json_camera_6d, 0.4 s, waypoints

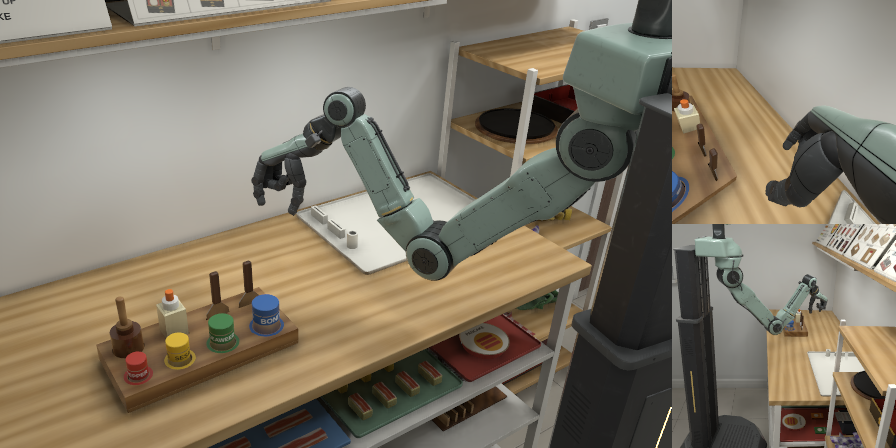R -127 -46 1459, -12 93 34, -88 -26 40, 38, tips 19 17 148, 20 96 150, 8 52 90, -13 48 80. Base. Camera 928, 2 -86 -51
{"arm": {"position": [-0.127, -0.046, 1.459], "rotation": [-0.464, 0.248, -0.850, -0.878, -0.258, 0.404], "gripper": 0.038, "thumb": [0.019, 0.017, 0.148], "index": [0.020, 0.096, 0.150], "middle": [0.008, 0.052, 0.090], "ring": [-0.013, 0.048, 0.080]}, "base": [0.000, 0.000, 0.000]}

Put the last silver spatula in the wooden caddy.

{"done": true}
